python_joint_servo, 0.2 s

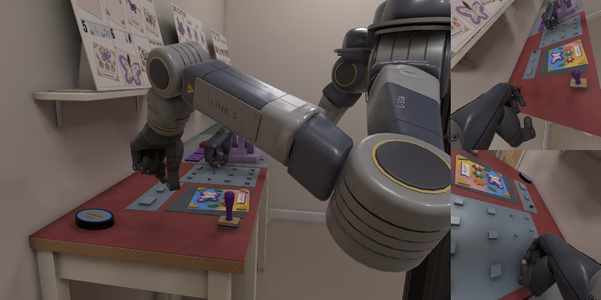R joints 41 37 -10 75 44 -101 -70, 504 -356 826, 0 0 -100, 64 77 0, 2, tips 17 33 107, 19 56 108, 6 44 74, -10 40 66, -21 39 60. L joints 68 68 -72 103 85 -76 -22, 467 233 949, 0 0 -100, -65 76 0, 12, tips 18 -28 107, 17 -67 108, 6 -43 74, -10 -40 66, -22 -39 59. Torso joints 540. Base. Camera 255 761 1144, 19 -96 -22, -98 -20 1
right.servo_j([0.709, 0.642, -0.181, 1.303, 0.769, -1.758, -1.218])
right.gripper.move(0.002)
right.move_thumb(0.017, 0.033, 0.107)
right.move_index(0.019, 0.056, 0.108)
right.move_middle(0.006, 0.044, 0.074)
right.move_ring(-0.010, 0.040, 0.066)
right.move_little(-0.021, 0.039, 0.060)
left.servo_j([1.193, 1.188, -1.261, 1.791, 1.480, -1.334, -0.375])
left.gripper.move(0.012)
left.move_thumb(0.018, -0.028, 0.107)
left.move_index(0.017, -0.067, 0.108)
left.move_middle(0.006, -0.043, 0.074)
left.move_ring(-0.010, -0.040, 0.066)
left.move_little(-0.022, -0.039, 0.059)
torso.move(0.540)
base.move(0.000, 0.000, 0.000)

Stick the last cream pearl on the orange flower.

right.gripper.move(0.001)
right.move_thumb(0.017, 0.033, 0.106)
right.move_index(0.019, 0.052, 0.108)
right.move_middle(0.006, 0.044, 0.075)
right.move_ring(-0.010, 0.040, 0.065)
left.servo_j([1.193, 1.189, -1.260, 1.792, 1.479, -1.334, -0.374])
